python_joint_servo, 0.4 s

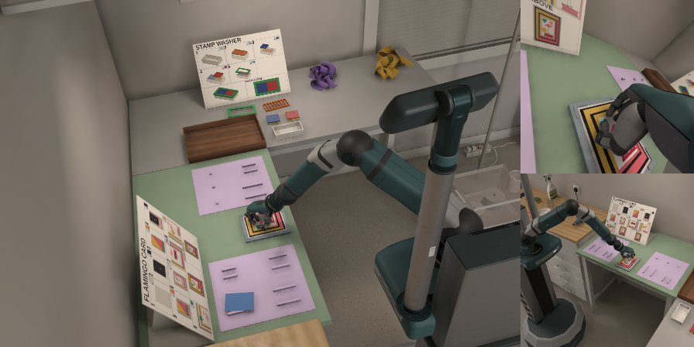R joints -44 56 91 -5 11, 510 471 14, -5 10 -99, 81 59 2, 5, tips 18 32 107, 18 62 108, 7 43 74. Torso joints 670. Base. Camera -705 620 1360, 74 -11 -67, -22 -97 -9
arm.servo_j([-0.775, 0.969, 1.581, -0.081, 0.187])
arm.gripper.move(0.005)
arm.move_thumb(0.018, 0.032, 0.107)
arm.move_index(0.018, 0.062, 0.108)
arm.move_middle(0.007, 0.043, 0.074)
torso.move(0.670)
base.move(0.000, 0.000, 0.000)

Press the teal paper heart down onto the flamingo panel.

arm.servo_j([-0.775, 0.974, 1.582, -0.088, 0.186])
arm.gripper.move(0.006)
arm.move_thumb(0.018, 0.031, 0.107)
arm.move_index(0.018, 0.061, 0.108)
